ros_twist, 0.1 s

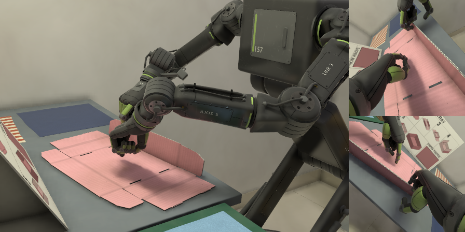R 473 -144 46, 10 3 -99, 96 26 10, 28, tips 17 17 107, 16 76 108, 6 44 74, -10 40 66, -21 39 60. L 566 24 24, 0 0 -100, -22 98 0, 0, tips 33 -78 94, 29 -110 122, 5 -40 64, -10 -37 58, -22 -38 55. Base. Camera 981 828 438, -53 -79 -31, -84 54 3

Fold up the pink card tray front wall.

right_twist: {linear: {x: -0.052, y: 0.017, z: -0.004}, angular: {x: 0.01, y: -0.01, z: -0.10}}
right_gripper: {position: 0.028}
right_thumb: {thumb_x: 0.000, thumb_y: 0.000, thumb_z: 0.000}
right_index: {index_x: 0.000, index_y: 0.000, index_z: 0.000}
right_middle: {middle_x: 0.000, middle_y: 0.000, middle_z: 0.000}
right_ring: {ring_x: 0.000, ring_y: 0.000, ring_z: 0.000}
right_little: {little_x: 0.000, little_y: 0.000, little_z: 0.000}
left_twist: {linear: {x: -0.045, y: 0.005, z: 0.000}, angular: {x: 0.00, y: 0.00, z: -0.18}}
left_gripper: {position: 0.000}
left_thumb: {thumb_x: 0.000, thumb_y: 0.000, thumb_z: 0.000}
left_index: {index_x: 0.000, index_y: 0.000, index_z: 0.000}
left_middle: {middle_x: 0.000, middle_y: 0.000, middle_z: 0.000}
left_ring: {ring_x: 0.000, ring_y: 0.000, ring_z: 0.000}
left_little: {little_x: 0.000, little_y: 0.000, little_z: 0.000}
cmd_vel: {linear: {x: 0.000, y: 0.000}, angular: {z: 0.00}}
